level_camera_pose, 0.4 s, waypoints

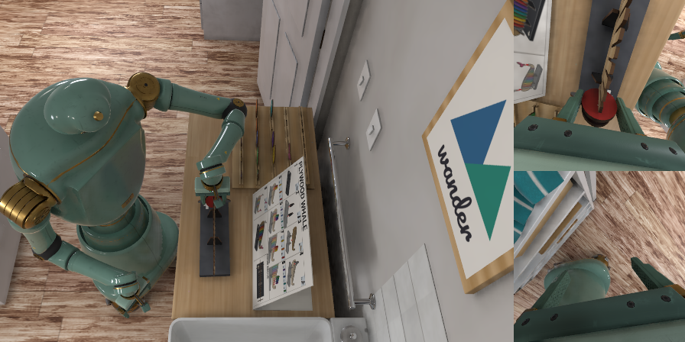R -349 1591 432, 0 100 0, -52 0 -86, 110. L -78 1303 697, 1 100 0, -100 1 -6, 57. Base. Camera 2200, 4 85 53, 100 -5 0
R413898358500600500448500414110 L481826424501600500400501494057 B500500500

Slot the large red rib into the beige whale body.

L481827424501600500400501495049
